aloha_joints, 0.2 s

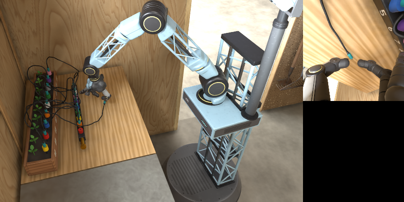R joints 15 37 -13 103 -6 44 29, 629 -328 938, -12 -16 -98, 63 -77 5, 21, tips 0 -23 158, 30 125 157, 0 21 160, -30 124 157. Torso joints 512. Base. Camera 822 1015 2073, -28 -70 -66, -93 36 2
[0.268, 0.648, -0.226, 1.789, -0.098, 0.760, 0.507, 0.14, 0.000, -0.023, 0.158, 0.030, 0.125, 0.157, 0.000, 0.021, 0.160, -0.030, 0.124, 0.157, 0.512, 0.000, 0.000, 0.000]

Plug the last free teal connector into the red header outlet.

[0.296, 0.638, -0.193, 1.837, -0.140, 0.685, 0.385, 0.14, 0.000, -0.023, 0.158, 0.030, 0.125, 0.157, 0.000, 0.021, 0.160, -0.030, 0.124, 0.157, 0.512, 0.000, 0.000, 0.000]
